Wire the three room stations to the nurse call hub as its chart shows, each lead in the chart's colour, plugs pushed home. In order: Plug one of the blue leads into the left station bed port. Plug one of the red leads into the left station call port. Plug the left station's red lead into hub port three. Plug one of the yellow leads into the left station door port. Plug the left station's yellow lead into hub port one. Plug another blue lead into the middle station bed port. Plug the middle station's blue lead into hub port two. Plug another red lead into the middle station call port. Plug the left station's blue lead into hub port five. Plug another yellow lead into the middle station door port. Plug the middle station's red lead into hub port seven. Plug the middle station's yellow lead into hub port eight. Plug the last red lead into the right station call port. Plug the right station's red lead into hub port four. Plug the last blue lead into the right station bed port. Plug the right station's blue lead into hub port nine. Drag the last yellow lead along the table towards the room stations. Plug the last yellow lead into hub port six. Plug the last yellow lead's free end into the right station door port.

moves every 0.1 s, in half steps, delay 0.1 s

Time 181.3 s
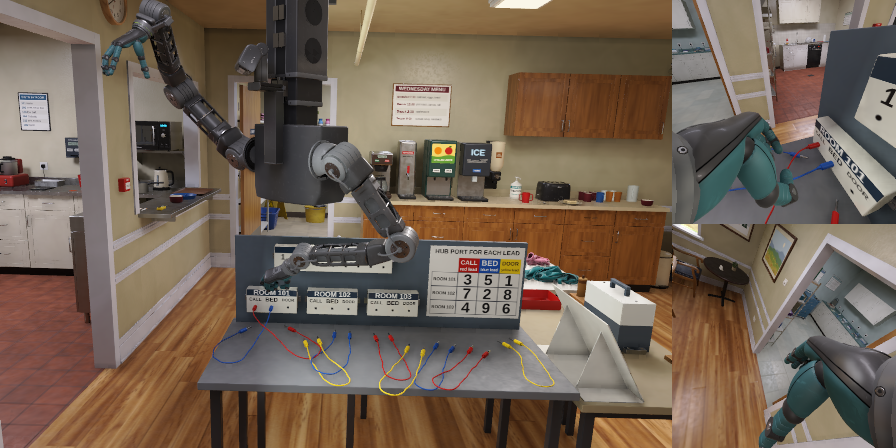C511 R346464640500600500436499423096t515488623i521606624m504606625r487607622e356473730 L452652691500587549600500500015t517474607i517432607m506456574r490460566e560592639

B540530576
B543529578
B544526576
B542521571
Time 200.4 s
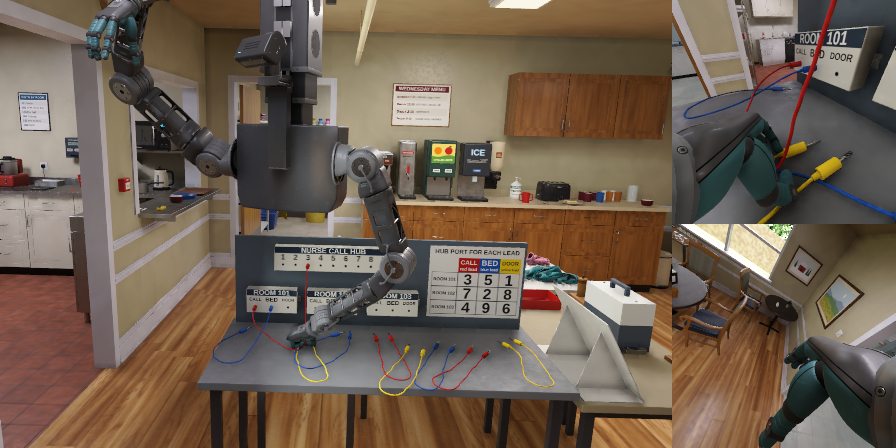C511 R378464552500600499475499403096t515488623i521606624m504606625r487607622e349473637 L478704687509587548598500481018t517476607i517429608m506456574r490460566e554605623

L494500501t498501500i500501500
L499500507500492500500t499500499
L500500516500486500500i500501500
L503500521502484501500t500499499
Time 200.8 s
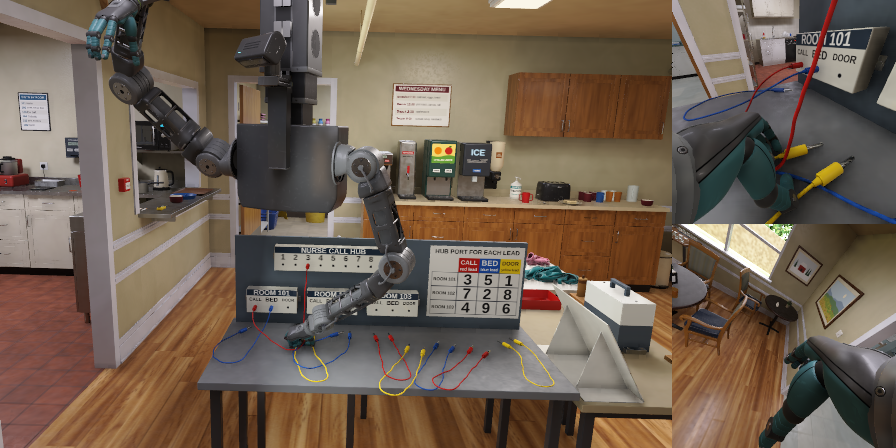C511 R378464552500600499475499403096t515488623i521606624m504606625r487607622e349473637 L476704687509587548598500483022t515479607i517429608m506456574r490459567e554605624

L503502515500486500500t501499500i500501500r500500499
L504506508500492500500t502493498i501507497m500500499r500500498
L502508507t501497500i500502500m499500500r500501499
L498506499t501491498i501508498m500500498r500500499
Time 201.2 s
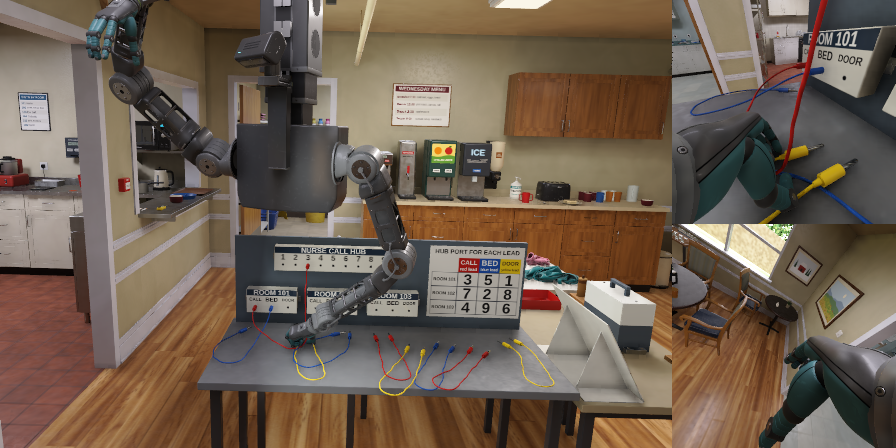C511 R378464552500600499475499403096t515488623i521606624m504606625r487607622e349473637 L477704691504587549600500492019t516477606i517431607m506456574r490459566e557603631

Lt501485496i502512496m500500497r500500497
Lt501484495i502513494
Lt499503502i499494503m500500502r500501502
Lt498509504i498489505m500500502r500501504
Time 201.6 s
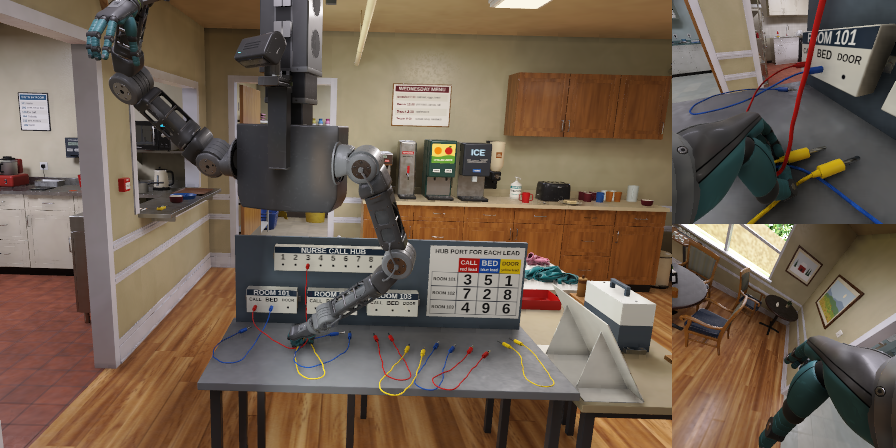C511 R378464552500600499475499403096t515488623i521606624m504606625r487607622e349473637 L477705691504587549600500492002t518467603i519443603m506456571r490459563e556603631

Lt498511504i498488505m500500502r500500505
Lt498508502i499496501m500500501
Lt498506501i500498500
Li500499500m500500501
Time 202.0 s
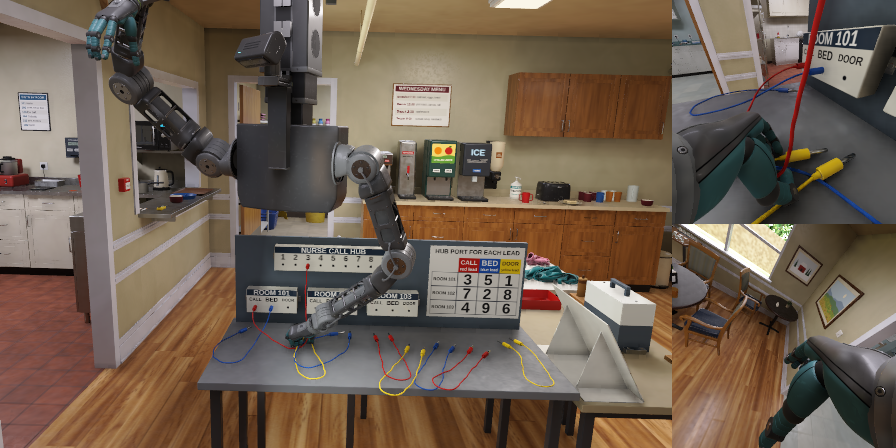C511 R378464552500600499475499403096t515488623i521606624m504606625r487607622e349473637 L476704691504587549600500492016t518475607i517432608m506457573r490460567e556603631

hold
Lt499498499i500503499r500500498
Lt499494498i501507498m500500497r500500497
Lt500490497i502510496
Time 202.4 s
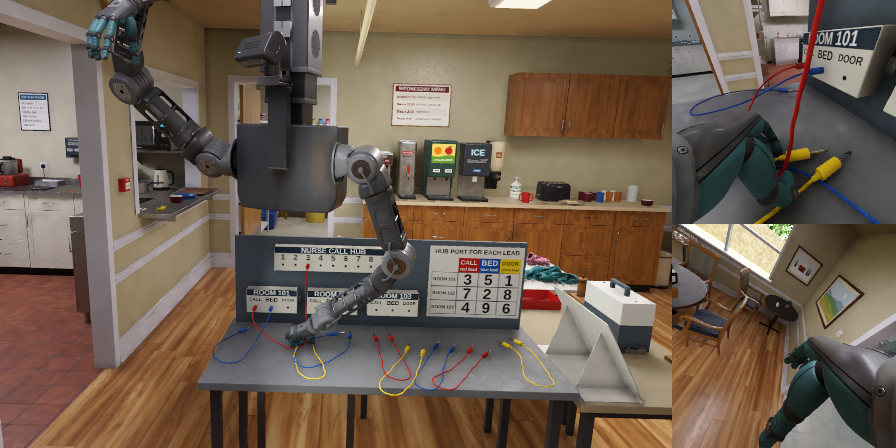C511 R378464552500600499475499403096t515488623i521606624m504606625r487607622e349473637 L476705691504587549600500492017t518476606i517432607m506457574r490460567e556603631

Lm500500497r500500497
Lt499502501i499494502m500500502r500500502
Lt498505503
Lt498506503r500500504
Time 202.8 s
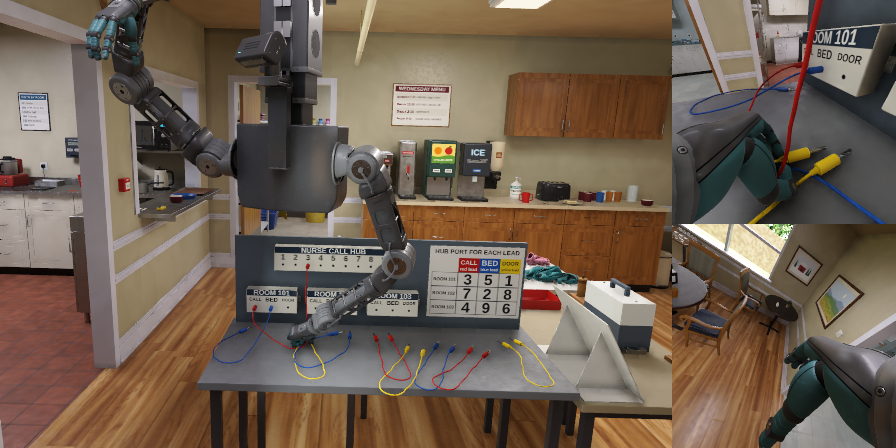C511 R378464552500600499475499403096t515488623i521606624m504606625r487607622e349473637 L477705691504587549600500492006t519470604i519439605m506457571r490460564e556603631

Lt498505502m500500501
L504500498m500500501
L504490498t498504501
L503480503500502500500t498503501
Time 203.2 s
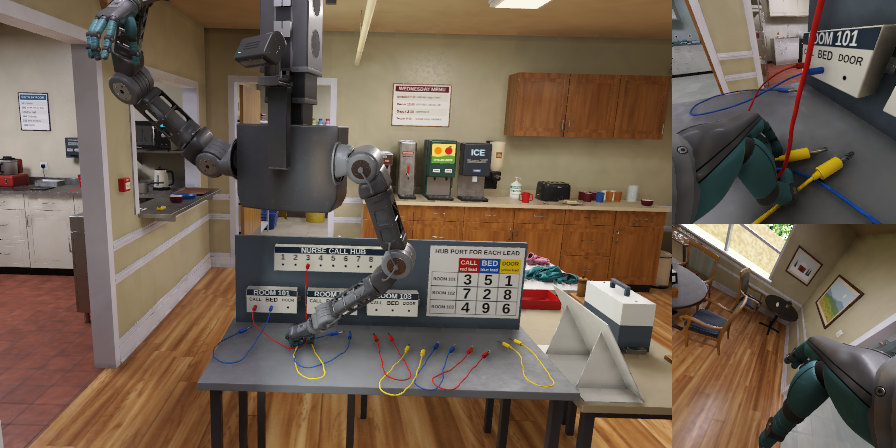C511 R378464552500600499475499403096t515488623i521606624m504606625r487607622e349473637 L476704691504587549600500492015t518474607i517432607m506457574r490460567e556603631

L500476510500506500500t499501500
L497484516500512500500t500498499r500500499
L497500513500510500500
L495514509500506500500t501498499
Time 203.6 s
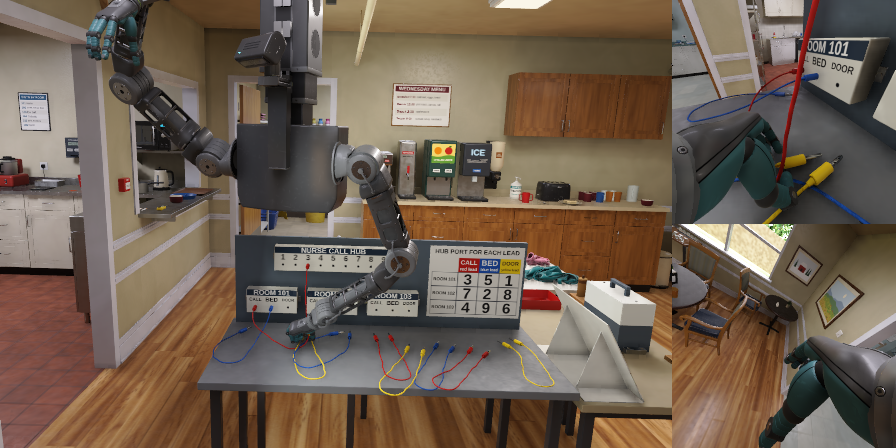C511 R378464552500600499475499403096t515488623i521606624m504606625r487607622e349473637 L477701693506587549599500488017t516477607i517432607m506457574r490460567e559602633

L498522506500504500500
L499520502
L501514498
hold
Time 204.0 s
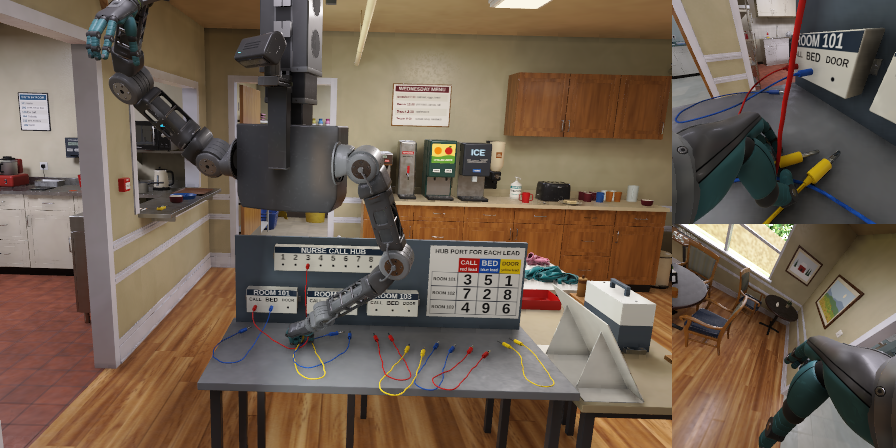C511 R378464552500600499475499403096t515488623i521606624m504606625r487607622e349473637 L476704694508587548599500484015t517475606i517432607m506457574r490460567e554604631

hold
hold
Lt498500502
Lr500500499
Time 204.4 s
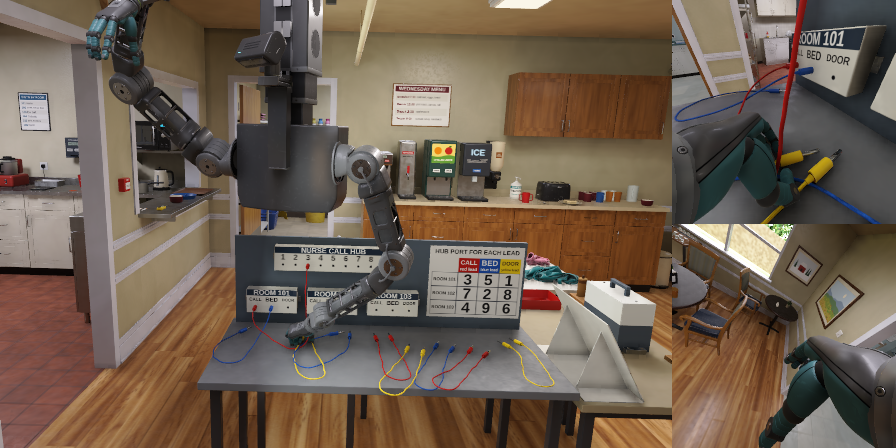C511 R378464552500600499475499403096t515488623i521606624m504606625r487607622e349473637 L476704693508587548599499484015t519474605i517432607m506457574r490460566e554604631

L500502500t498500501i500501500
L500500500t499495499i501506498m500500498r500500498
Lt499496500i500505500m500499500r500500501
L500500500t499496501i500504501m500500501r500500501
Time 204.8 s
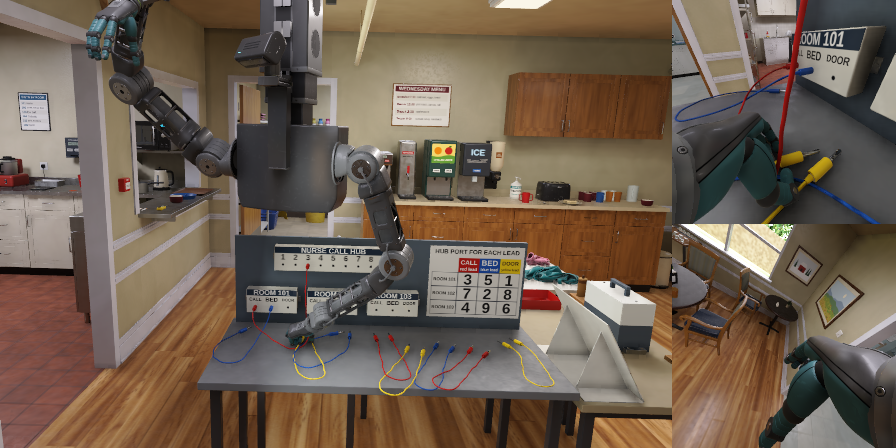C511 R378464552500600499475499403096t515488623i521606624m504606625r487607622e349473637 L476704693508587548599499484013t518474606i518433607m506457574r490460565e554604631

Li500503501m500500501
Lt499498501i500505501
Lt499497500i500505500
Lt500496500i501505500
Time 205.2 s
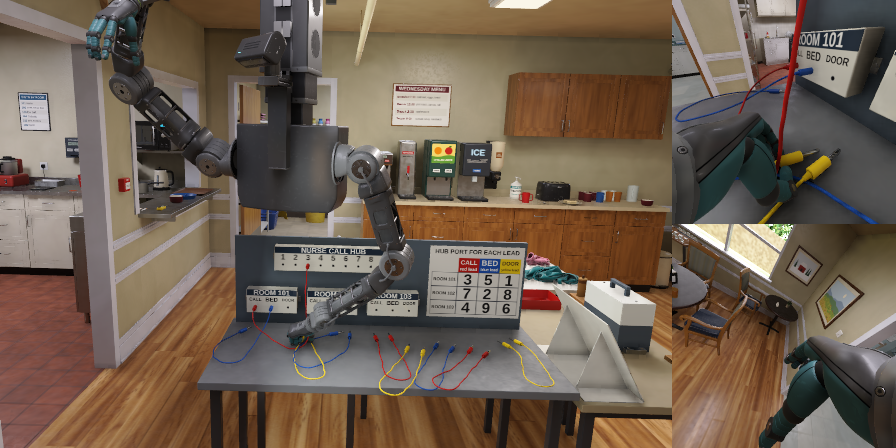C511 R378464552500600499475499403096t515488623i521606624m504606625r487607622e349473637 L477704693508587548599500484007t518470606i518439608m506457574r490460566e555604631

Li501506499
Lt499499500i500502499
Lt500491496i502509495m500500498r500500498
Lt501482491i503516489m500500497r500500497
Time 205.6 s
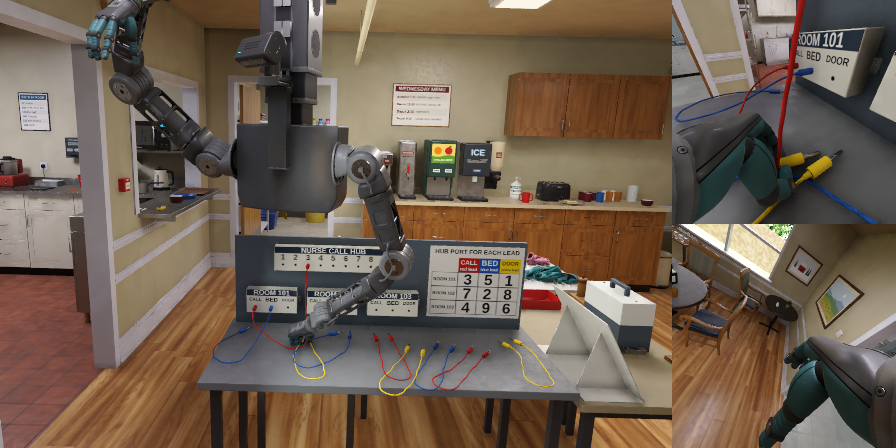C511 R378464552500600499475499403096t515488623i521606624m504606625r487607622e349473637 L476704693508587548599500484004t518469607i518443608m506457574r490460566e555604631

Lt502477487i505521485m500500497
Lm500500497r500500497
Lt502477486m500500497r500500497
Li505522484m500500497
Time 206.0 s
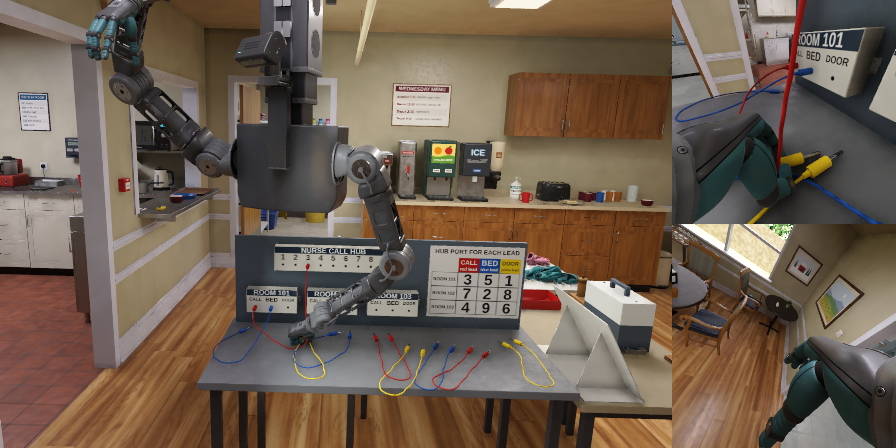C511 R378464552500600499475499403096t515488623i521606624m504606625r487607622e349473637 L477704694508587549599500484002t518467606i518443608m506457571r490460563e555604631

Lm500500497r500500497
hold
Lt502477485m500500497r500499497
hold
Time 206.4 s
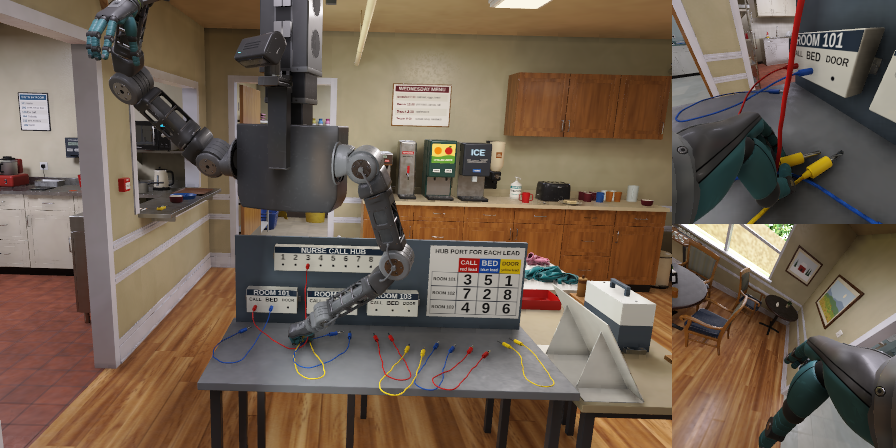C511 R378464552500600499475499403096t515488623i521606624m504606625r487607622e349473637 L477704693508587549599500484002t518467607i518443609m507456567r490460559e555604630

L497498500m500500497r500499498
L497482500
L494466501500498500500m500499498r500499499
L485452506500494500500t502481489i504519487r500499498
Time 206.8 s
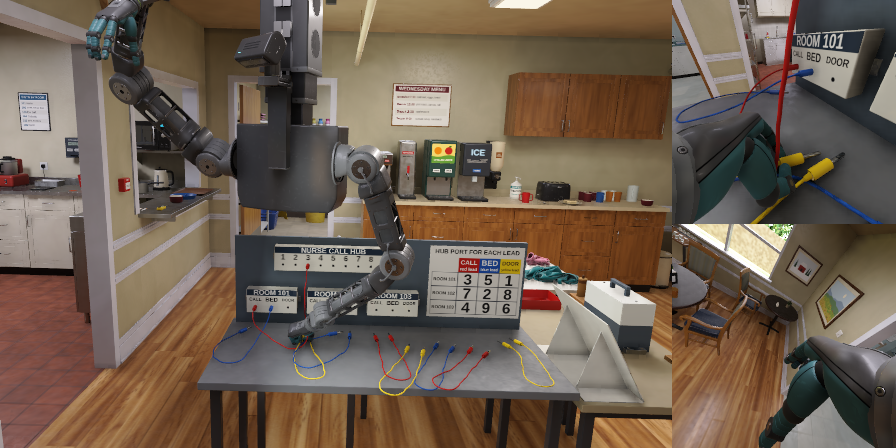C511 R378464552500600499475499403096t515488623i521606624m504606625r487607622e349473637 L476703693508587548599500484001t518466607i518443609m507456564r490458557e556604631

L471444513500490500500t501486492i503516491m500499498
L459440518502486501500t501489494i503513493m500499499r500499499
L456442518500486500500
L454444522499486502500t501488494
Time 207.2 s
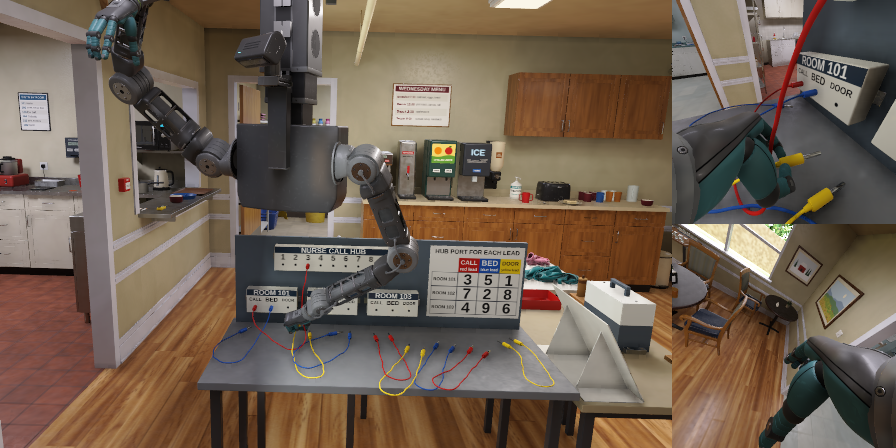C511 R378464552500600499475499403096t515488623i521606624m504606625r487607622e349473637 L471692696505587549600500491002t518467607i518443609m507455562r490457555e561600641

L456450531499486502500
L464464543
L472480552t501487493i503514492m500500501
L481498552t501486492i503514491
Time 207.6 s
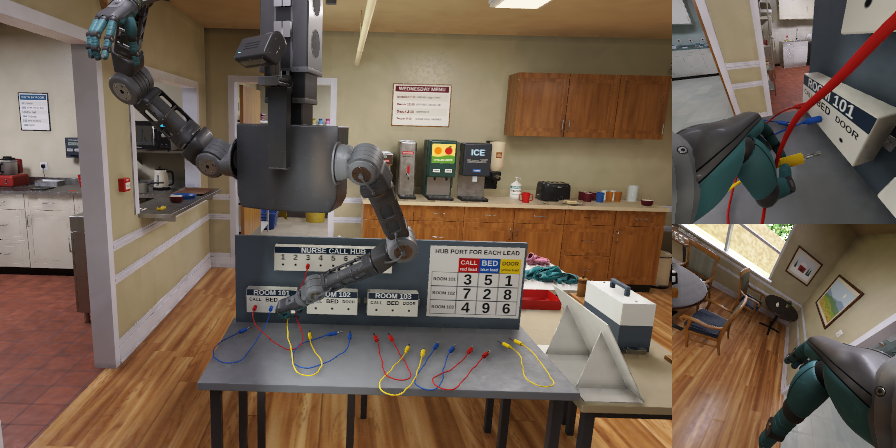C511 R378464552500600499475499403096t515488623i521606624m504606625r487607622e349473637 L462682702500587549600500499002t518467607i518443609m507455562r490457555e560595654

L492508545i503515491
L500510526t501485492
L500504510
hold
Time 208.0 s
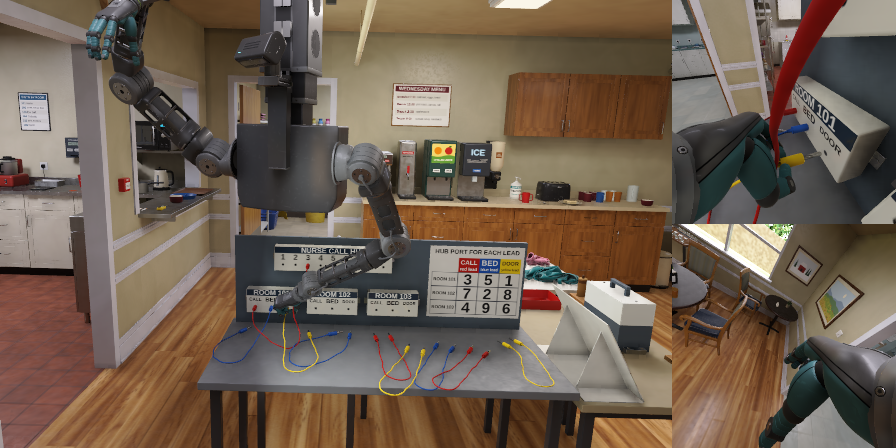C511 R378464552500600499475499403096t515488623i521606624m504606625r487607622e349473637 L460682711500587549600501499002t518467607i519443609m506455563r490457555e556594661

hold
hold
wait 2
L500508503500492500500
L501514508500488500500
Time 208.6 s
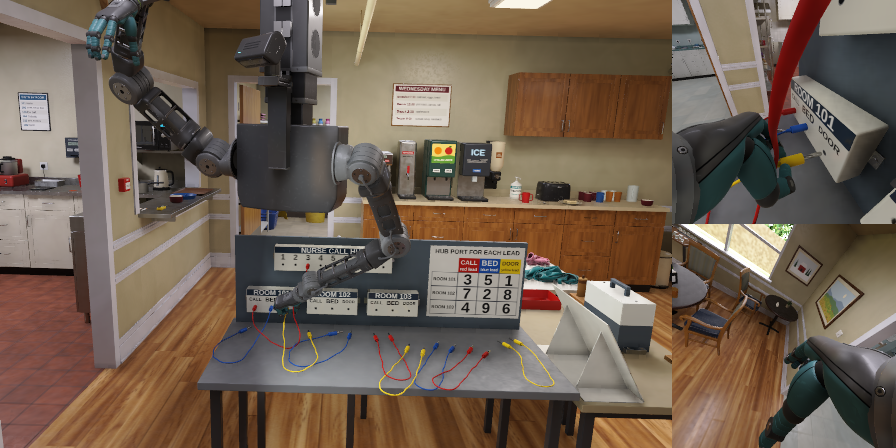C511 R378464552500600499475499403096t515488623i521606624m504606625r487607622e349473637 L460683711500587549600501499002t518467607i519443609m506455563r490457555e556594661

L501510514500490500500
L500504510
L501500508
L501500508
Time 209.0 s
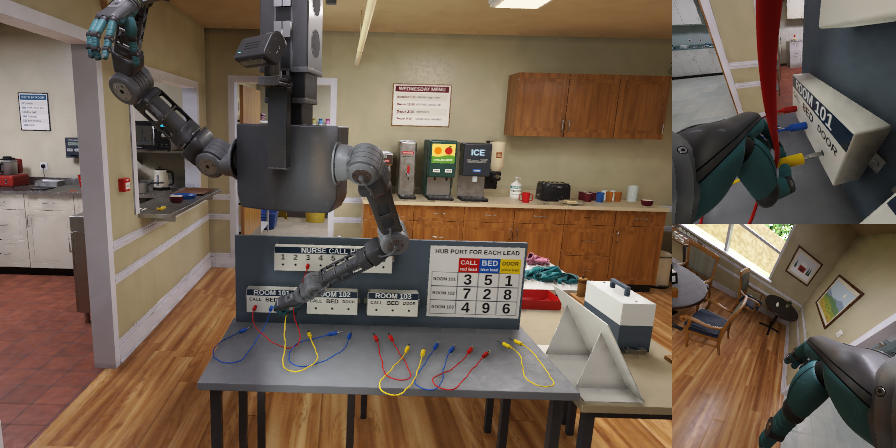C511 R378464552500600499475499403096t515488623i521606624m504606625r487607622e349473637 L460684713497587549600501505002t518467607i519443609m506455563r490457555e555592665

L499498507
L499496504
L500496503
hold
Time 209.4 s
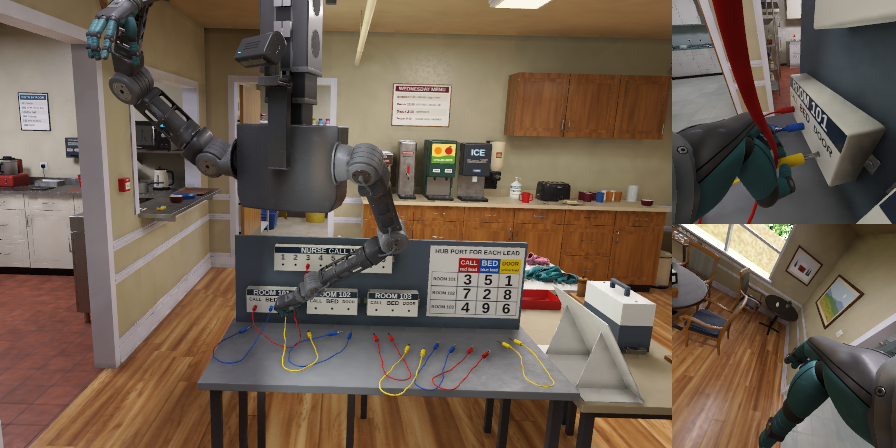C511 R378464552500600499475499403096t515488623i521606624m504606625r487607622e349473637 L460684714497587549600501505002t518467607i519443609m506455563r490457555e555591666

hold
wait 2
L500500503
L501500506
L500498510
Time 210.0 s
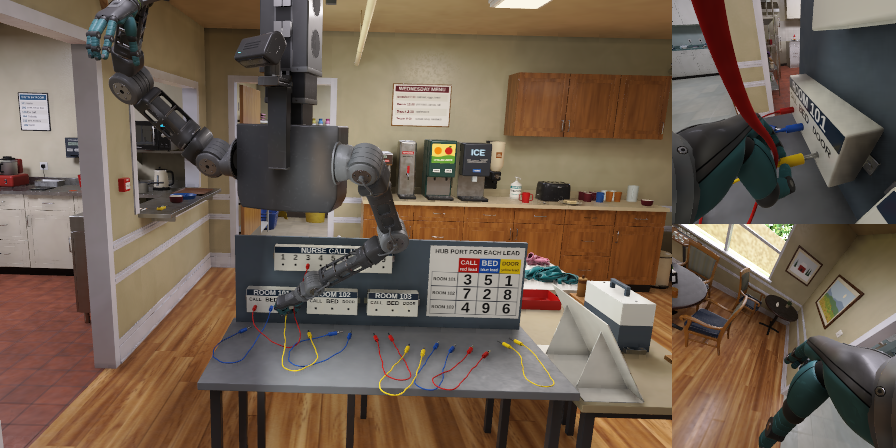C511 R378464552500600499475499403096t515488623i521606624m504606625r487607622e349473637 L460684715497587549600501505002t518467607i519443609m506455563r490457555e555591666

L499498514
L502500517
L502500520t502483490i503517488
L504498524t503481489i504519487
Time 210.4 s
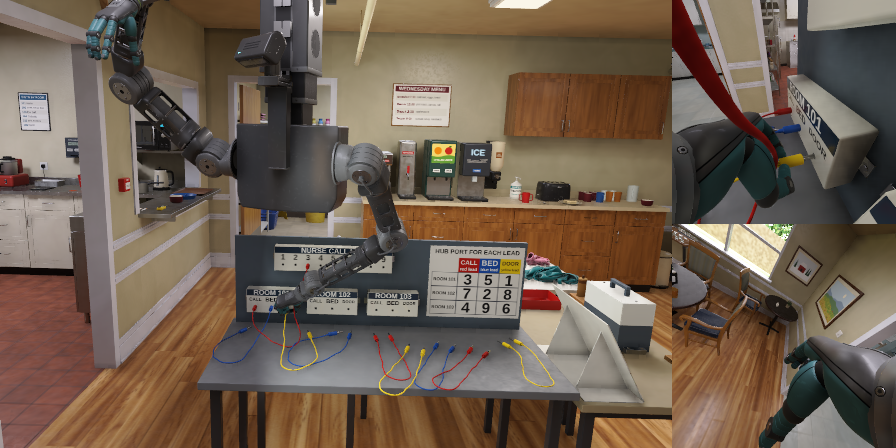C511 R378464551500600499475499403096t515488623i521606624m504606625r487607622e349473637 L460684716496587549600501506002t517467607i519443609m506455563r490457555e554590667

L502496525t503479487i504521485
L503498521t504477485i505523483
L504498527t504476484i506523482
L503498531
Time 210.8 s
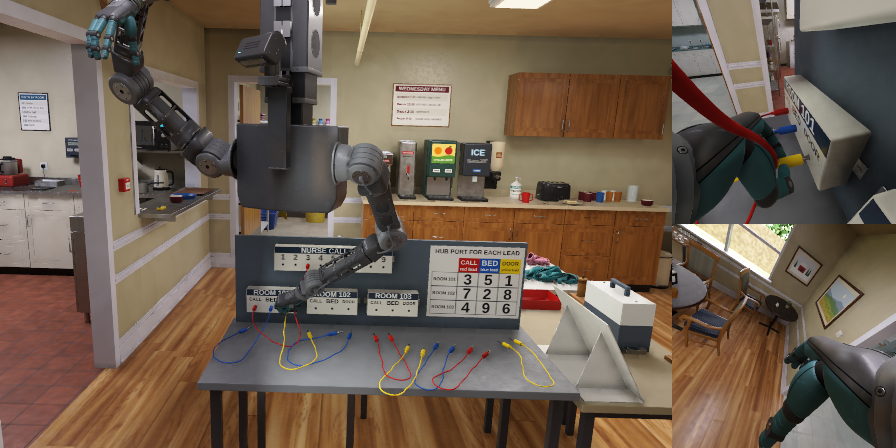C511 R378464551500600499475499403096t515488623i521606624m504606625r487607622e349473637 L460684718496587548600501506002t516466607i518443609m506455563r490457555e553590669

L505496535
L505496538
L505498532
L504498527
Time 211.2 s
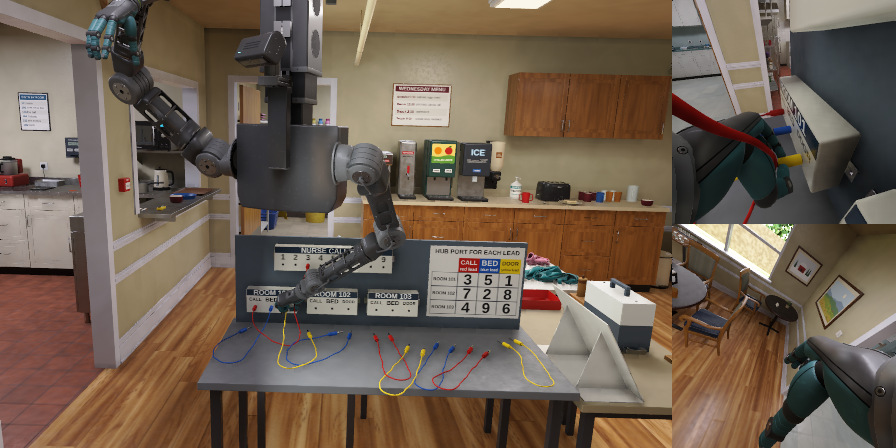C511 R378464551500600499475499403096t515488623i521606624m504606625r487607622e349473637 L460684721496587548600501506002t516466607i518443609m506455563r490457555e552589671

hold
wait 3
L502500510t505480489i505521486m500500501r500500501
L500500500t504488493i503512491m500501505r500502505
L500502497t502501499i500497497m500501506r500503509
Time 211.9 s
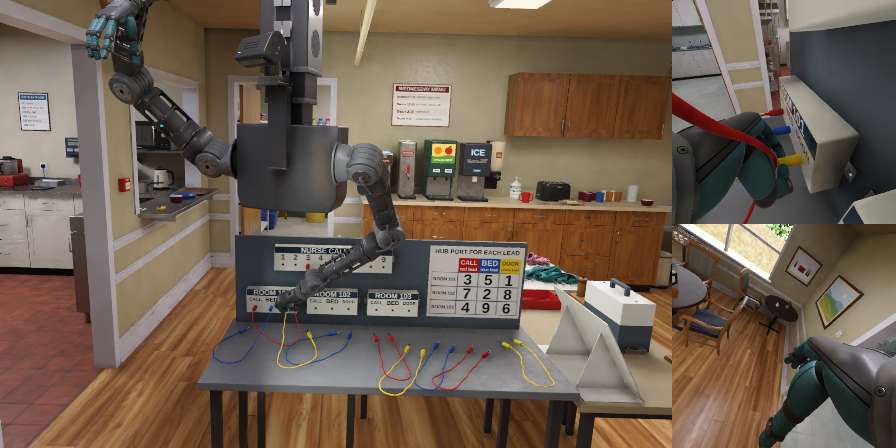C511 R378464551500600499475499403096t515488623i521606624m504606625r487607622e349473637 L460684721496587549600501506002t516466607i518443609m506455563r490457555e552589671

L500502497t501506501i499492498m500502507r500501507
L500500497t501507502i499491499m500500503r500501506
Lt501506502m500500502
Lt501503499i500498500m500500504
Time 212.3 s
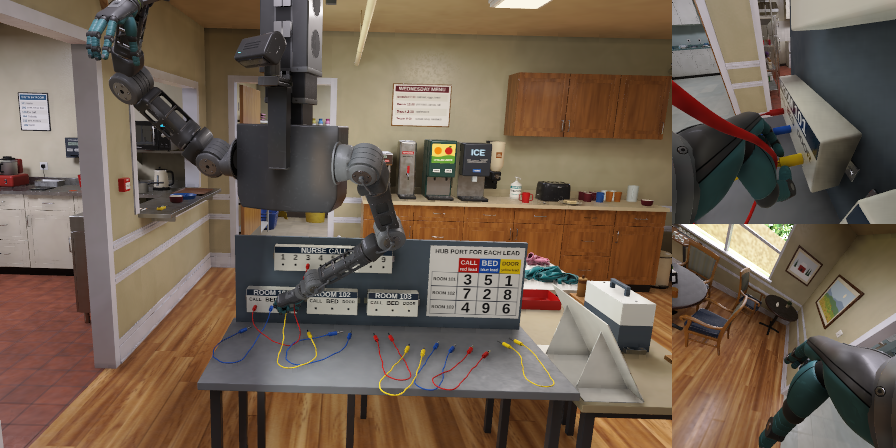C511 R378464552500600499475499403096t515488623i521606624m504606625r487607622e349473637 L460684721497587549600501505009t517471607i518436607m507457570r490459564e552590670

Lt500501498
Lt499507498i499494501
L500498497t497516500i498487501
L498494496t497516499
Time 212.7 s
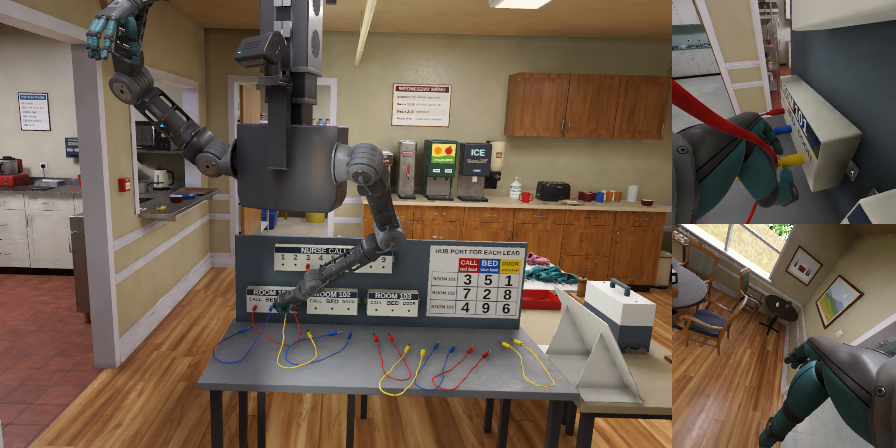C511 R378464552500600499475499403096t515488623i521606624m504606625r487607622e349473637 L460684720497587549600501505015t518475606i517433607m507457574r490460566e552590670

L501486493
L502480488t500501500
L509480471t501498500
L514482455
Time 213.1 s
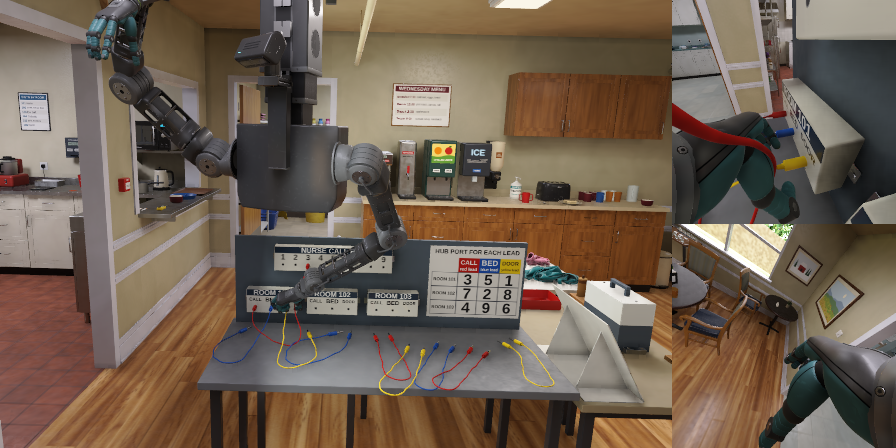C511 R378464552500600499475499403096t515488623i521606624m504606625r487607622e349473637 L460682719497587549600501505034t515488608i516421608m507457574r490460566e554589670

L519484446t500498500
L519484446
L522486438
L526486431
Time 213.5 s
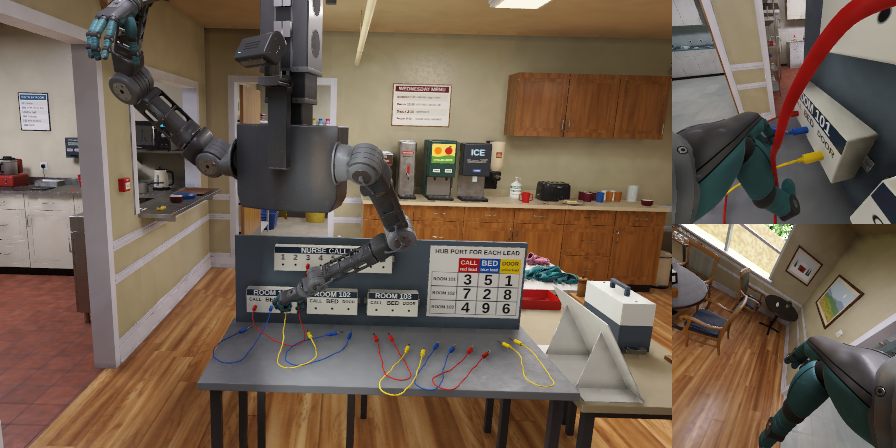C511 R378464552500600499475499403096t515488623i521606624m504606625r487607622e349473637 L463678709497587549600501505031t516485608i516421608m507457574r490460566e562589664

L532490423
L534490421
L536492418
L539492424t501496499i501506500
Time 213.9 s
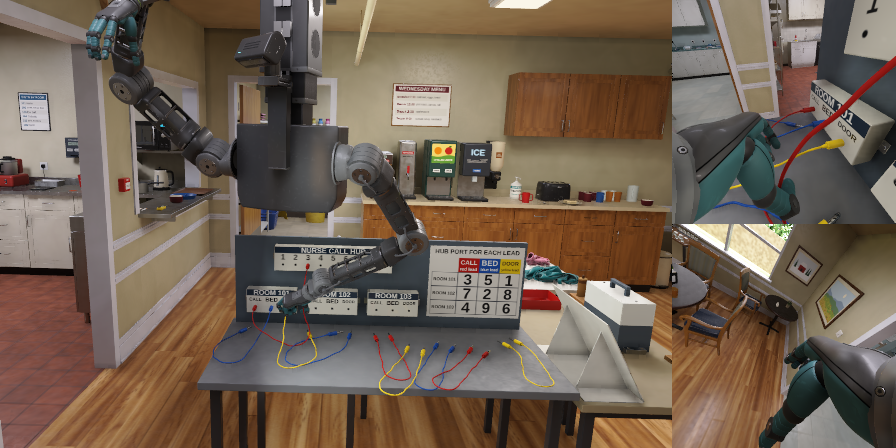C511 R378464552500600499475499403096t515488623i521606624m504606625r487607622e349473637 L470675692497587549600501505031t516485608i516421608m507457574r490460566e573589649

L554500438501498498500t501493500i500502500
L567506459501494498500t500491499i501509498m500500498r500500498
L579514489500492500500t501496499i501506499m499500500r500500501
L578518515500490500500m500500501r500500501
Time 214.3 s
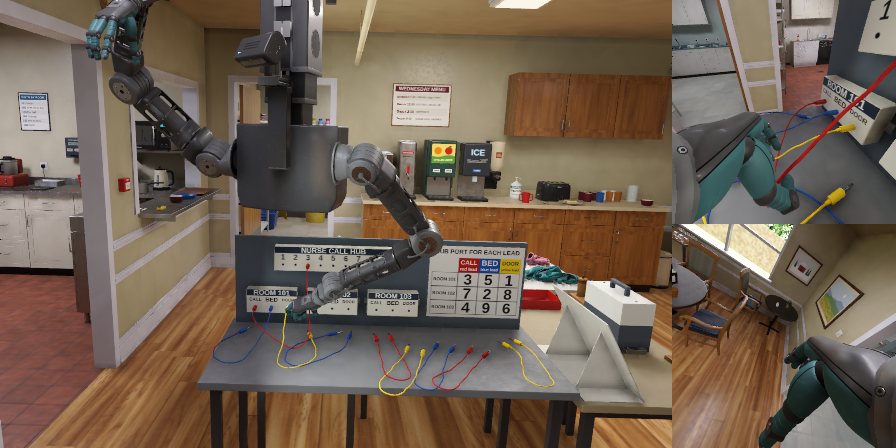C511 R378464552500600499475499403096t515488623i521606624m504606625r487607622e349473637 L480675681497587549600500507023t516479607i516425608m507457574r490460566e580587641

L578522531500490500500i500503501m500500501r500500501
L573522531500490500500t500499500
L549516522500492500500t500497500
L522508511t500492498i501508497m500500498r500500498
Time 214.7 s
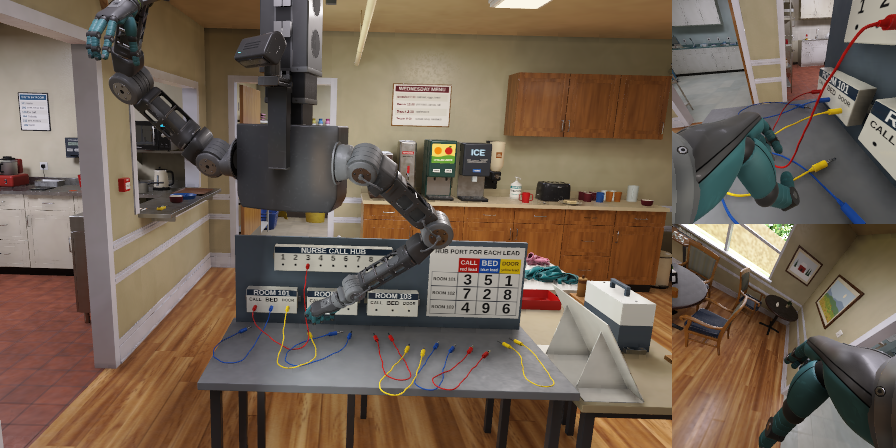C511 R378464552500600499475499403096t515488623i521606624m504606625r487607622e349473637 L495679685493587549599500514018t517477606i517431608m506457574r490460566e587580641

Lt500498500i500500499m500499500r500499500
Li500499500m500500501r500500501
Lr500500501
hold
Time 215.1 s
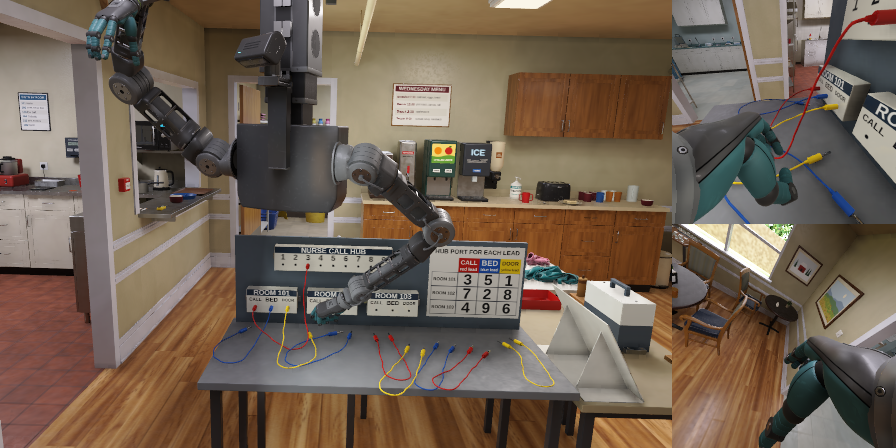C511 R378464552500600499475499403096t515488623i521606624m504606625r487607622e349473637 L498680686492587549599500516013t517473606i517433607m506456574r490459566e587578641

hold
hold
L500522518500496500500
L502546538500492500500
L502558551500488500500
